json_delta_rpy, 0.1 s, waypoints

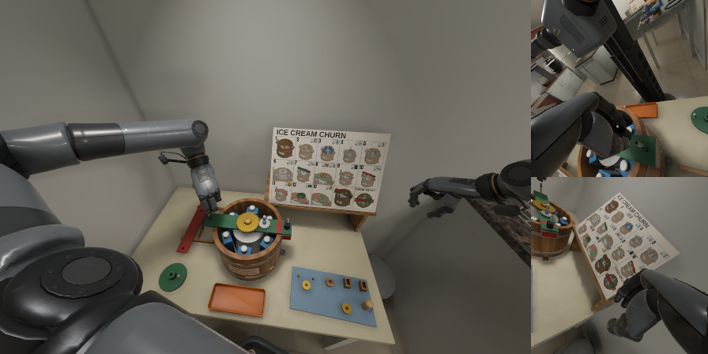R 613 -270 324, 1 1 -100, 63 78 1, 30, tips 17 24 124, 26 70 124, 6 70 125, -13 40 67. L 390 347 285, 0 -2 -100, 60 80 -1, 12, tips 17 -32 124, 25 -63 124, 6 -58 124, -14 -42 57. Base. Camera 127 33 746, 68 29 -67, 39 -92 0

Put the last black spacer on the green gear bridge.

{"right": {"position": {"x": -0.6, "y": -0.3, "z": -0.3}, "rotation": {"roll": -0.2, "pitch": -0.1, "yaw": 0.4}, "thumb": {"thumb_x": 0.1, "thumb_y": 0.1, "thumb_z": 0.0}, "index": {"index_x": 0.4, "index_y": 0.0, "index_z": 0.0}, "middle": {"middle_x": 0.0, "middle_y": 0.2, "middle_z": 0.0}, "ring": {"ring_x": -0.1, "ring_y": 0.0, "ring_z": 0.1}}, "left": {"position": {"x": 1.8, "y": 14.4, "z": -6.3}, "rotation": {"roll": 0.5, "pitch": 0.0, "yaw": 0.5}, "grip": 0.00, "thumb": {"thumb_x": 2.0, "thumb_y": -14.8, "thumb_z": -4.3}, "index": {"index_x": -1.0, "index_y": 8.6, "index_z": -2.8}, "middle": {"middle_x": 0.0, "middle_y": 6.7, "middle_z": -3.0}, "ring": {"ring_x": 0.3, "ring_y": 1.0, "ring_z": 0.9}}, "base": {"forward": -0.1, "left": 0.0, "turn_left": 0.0}}
